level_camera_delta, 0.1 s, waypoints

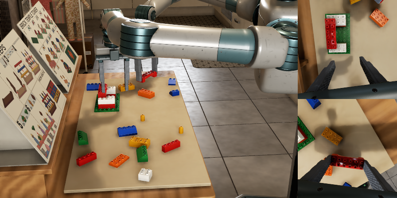R -19 637 1676, 1 100 -1, 63 0 78, 94. L -137 599 1444, -1 100 0, 98 1 18, 75. Base. Camera 711, -1 41 91, 100 2 0

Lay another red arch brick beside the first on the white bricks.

R464492462500479500485 L534506450500499499500 B500501500
